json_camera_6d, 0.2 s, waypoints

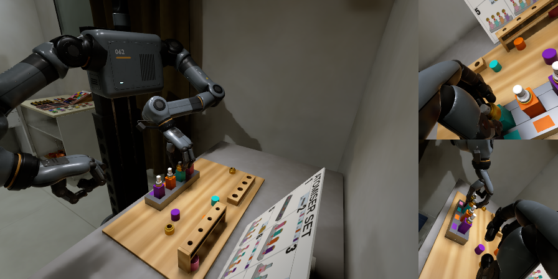R -275 120 480, 20 77 61, 65 -57 50, 9, tips 18 28 107, 25 64 109, 6 44 75, -13 40 67. L -109 94 745, -4 92 40, -91 -20 37, 27, tips 17 -25 124, 25 -68 125, 6 -68 125, -13 -40 67. Camera 493, 4 -91 -40
{"right": {"position": [-0.275, 0.120, 0.480], "rotation": [-0.732, -0.298, 0.612, 0.651, -0.570, 0.501], "gripper": 0.009, "thumb": [0.018, 0.028, 0.107], "index": [0.025, 0.064, 0.109], "middle": [0.006, 0.044, 0.075], "ring": [-0.013, 0.040, 0.067]}, "left": {"position": [-0.109, 0.094, 0.745], "rotation": [-0.422, 0.346, -0.838, -0.906, -0.200, 0.374], "gripper": 0.027, "thumb": [0.017, -0.025, 0.124], "index": [0.025, -0.068, 0.125], "middle": [0.006, -0.068, 0.125], "ring": [-0.013, -0.040, 0.067]}}

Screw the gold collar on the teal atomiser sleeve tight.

{"right": {"position": [-0.274, 0.119, 0.481], "rotation": [-0.732, -0.298, 0.612, 0.651, -0.569, 0.502], "gripper": 0.009, "thumb": [0.018, 0.028, 0.107], "index": [0.025, 0.063, 0.109], "middle": [0.006, 0.044, 0.074], "ring": [-0.013, 0.040, 0.066]}, "left": {"position": [-0.108, 0.094, 0.746], "rotation": [-0.423, 0.354, -0.834, -0.906, -0.199, 0.374], "gripper": 0.008, "thumb": [0.017, -0.030, 0.124], "index": [0.024, -0.062, 0.125], "middle": [0.006, -0.063, 0.125], "ring": [-0.013, -0.040, 0.067]}}
